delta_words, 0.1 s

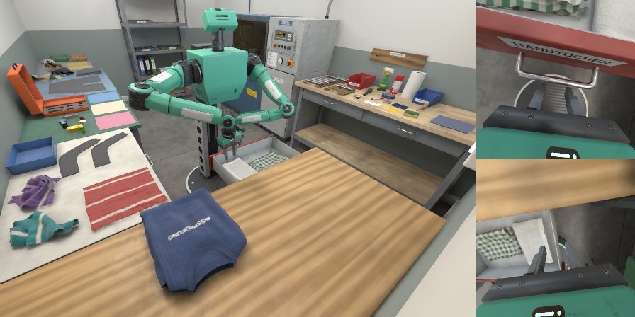R -22 617 899, 7 100 5, -81 8 -58, 39. L 22 842 1312, 20 94 -28, -82 0 -58, 39. Base. Camera 1555, 2 58 82, 100 -3 0

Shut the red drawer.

R right 0 L right 3 down 1 near 3 tipnear 1 tipright 1 B500500500
